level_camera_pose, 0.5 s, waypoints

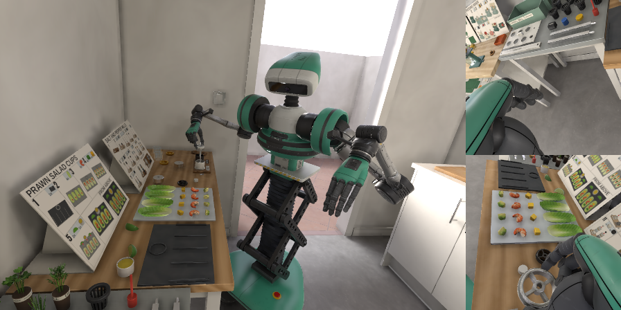R -152 429 1340, 34 93 -15, -38 -1 -92, 34, tips 16 13 124, 15 79 125, 7 44 69, -10 41 61, -22 40 55. L 331 333 624, 0 100 0, 68 0 73, 96, tips 15 12 123, 21 -106 124, 4 -106 125, -13 -107 122, -28 -104 102. Base. Camera 1397, 3 33 94, 100 -10 0
R462607585534593485462499408034t500500500i500500500m500500500r500500500l500500500 L583583406500600500568500573096t500500500i500500500m500500500r500500500l500500500 B500500500

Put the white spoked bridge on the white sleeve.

R454607600535593487466499406019t500505500i500496500m500500501
